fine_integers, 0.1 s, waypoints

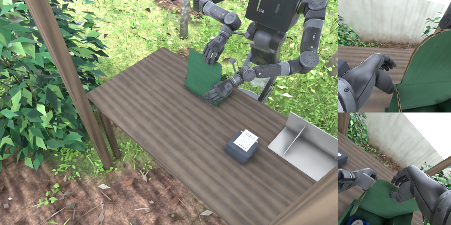R 587 -16 1102, 26 0 -97, 97 -1 26, 23, tips 15 28 124, 21 66 126, 4 66 125, -13 67 122, -28 69 109. L 652 25 958, 19 -69 -70, -98 -17 -10, 57, tips 15 -11 124, 21 -83 125, 4 -83 125, -12 -84 122, -27 -85 109. Base. Camera 1472 490 1898, -46 -43 -77, -68 74 -1
58743,-1637,110161,20866,20734,2718,2308,1523,2774,12421,2125,6560,12557,417,6603,12544,-1252,6660,12178,-2751,6872,10916,65228,2450,95774,19277,-16878,9029,5704,1484,-1074,12404,2107,-8256,12539,431,-8299,12513,-1208,-8360,12155,-2724,-8541,10929,0,0,0

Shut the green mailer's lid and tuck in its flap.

58709,-1594,110228,20864,20733,2711,1303,1523,3174,12421,2125,5960,12558,417,5995,12549,-1253,6052,12182,-2751,6372,10916,65268,2438,95785,19269,-16873,9034,5680,1496,-1043,12406,2109,-8207,12539,428,-8316,12509,-1211,-8383,12154,-2736,-8632,10924,22,-16,0
